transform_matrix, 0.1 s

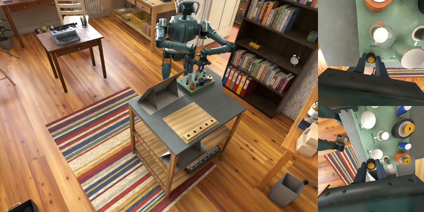R 487 30 174, -1 0 -100, 84 55 -1, 27. L 377 174 80, -1 0 -100, 41 -91 0, 27. Base. Camera 2102 -346 1282, -71 5 -70, 2 100 5
right matrix: -0.547 0.837 -0.011 0.487 0.837 0.547 0.005 0.030 0.010 -0.006 -1.000 0.174; gripper: 0.027
left matrix: 0.913 0.409 -0.005 0.377 0.409 -0.913 0.002 0.174 -0.004 -0.004 -1.000 0.080; gripper: 0.027
base: 0.000 0.000 0.000

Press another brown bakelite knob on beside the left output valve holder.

right matrix: -0.547 0.837 -0.010 0.487 0.837 0.547 0.005 0.030 0.010 -0.006 -1.000 0.174; gripper: 0.018
left matrix: 0.913 0.409 -0.005 0.377 0.409 -0.913 0.002 0.175 -0.004 -0.004 -1.000 0.076; gripper: 0.018
